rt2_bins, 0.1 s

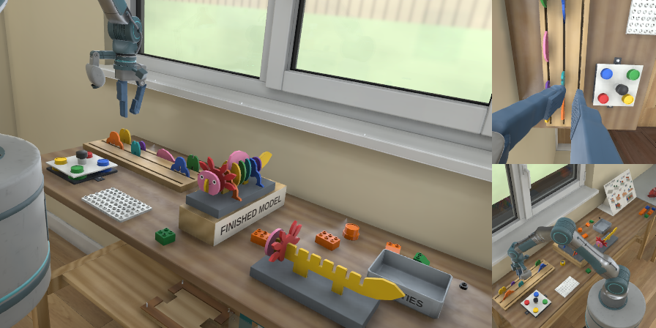R 547 309 164, -1 -1 -100, -99 13 0, 16. Base. Camera -80 -763 481, 70 62 -35, 69 -72 10

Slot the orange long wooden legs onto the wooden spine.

0 129 147 122 128 127 137 210 128 128 128
